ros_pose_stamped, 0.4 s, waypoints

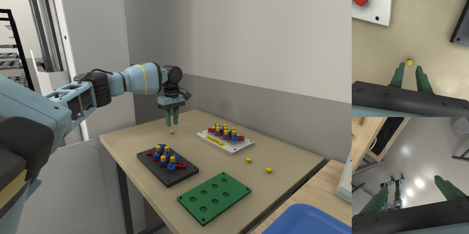R 415 -379 296, 0 0 -100, 0 -100 0, 110. L 301 784 57, 0 -1 -100, -81 -58 1, 27. Base. Camera 317 -4 388, 0 93 -36, 100 -1 -2
right_pose: {position: {x: 0.4155, y: -0.3788, z: 0.2958}, orientation: {x: 1.000, y: 0.000, z: 0.000, w: 0.000}}
right_gripper: {position: 0.1100}
left_pose: {position: {x: 0.3009, y: 0.7845, z: 0.0573}, orientation: {x: 0.890, y: -0.457, z: 0.001, w: 0.006}}
left_gripper: {position: 0.0270}
base: {forward: 0.0000, left: 0.0000, turn_left: 0.000}

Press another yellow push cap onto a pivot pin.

right_pose: {position: {x: 0.4153, y: -0.3790, z: 0.2958}, orientation: {x: 1.000, y: 0.000, z: 0.000, w: 0.000}}
left_pose: {position: {x: 0.3009, y: 0.7882, z: 0.0404}, orientation: {x: 0.889, y: -0.457, z: -0.002, w: 0.002}}
